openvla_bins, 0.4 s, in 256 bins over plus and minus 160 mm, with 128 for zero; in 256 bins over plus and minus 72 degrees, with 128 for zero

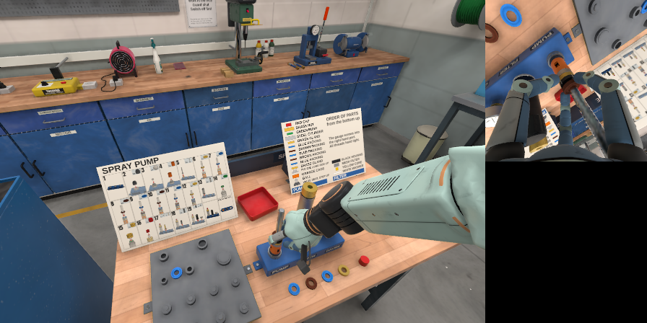R 109 213 601, -34 51 79, -68 -71 16, 29, tips 0 -21 147, 21 10 147, -21 10 147. Base. Camera 669, 0 -78 -62

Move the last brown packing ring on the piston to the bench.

128 124 125 128 128 128 26 128 128 128 126 129 127 130 128 127 128 128 128
